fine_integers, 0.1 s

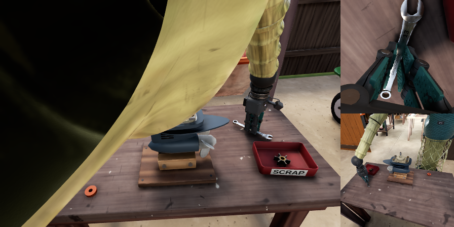R 905 -506 35, 0 0 -100, -82 58 0, 13. Base. Camera 236 -330 553, 80 20 -56, 20 -98 -7
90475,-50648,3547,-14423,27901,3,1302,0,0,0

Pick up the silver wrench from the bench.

90370,-50442,7582,-19049,24972,15,0,-1,6,2
